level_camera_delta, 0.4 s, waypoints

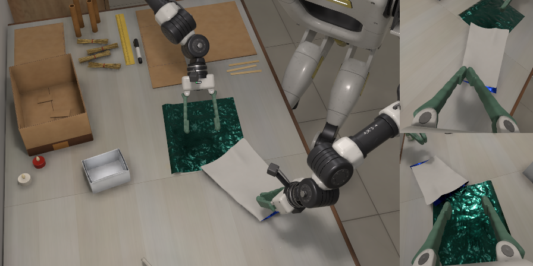R -28 1343 1217, 7 72 -69, -100 0 -9, 80. L 143 1331 929, -45 77 46, 71 0 70, 0. Camera 1422, -2 75 66, 100 3 0

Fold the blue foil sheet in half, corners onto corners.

R502502486501500500488 L500500500500500500501
